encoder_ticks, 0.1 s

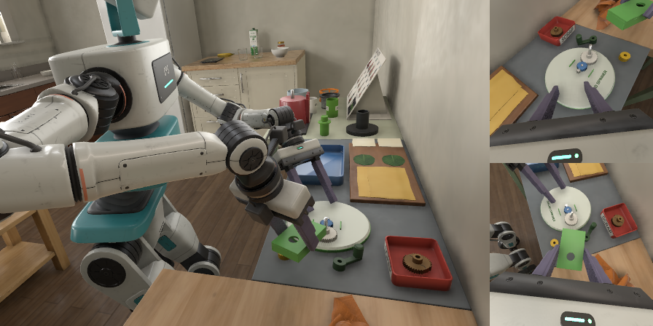R joints 58 92 -67 120 -83 56 -23, 415 -334 105, 32 35 -88, 74 -67 0, 59. L joints 46 13 -61 91 -132 61 -3, 508 -112 31, 30 -61 -74, -90 -44 0, 64. Torso joints 327. Base. Camera 354 -838 497, -4 91 -42, 99 0 -10
2710,3089,1290,3413,1107,2682,1786,59,2571,2201,1357,3088,551,2738,2015,64,327,0,0,2048

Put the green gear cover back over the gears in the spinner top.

2754,2965,1291,3356,1091,2753,1765,49,2571,2200,1354,3084,548,2740,2014,64,327,0,0,2048
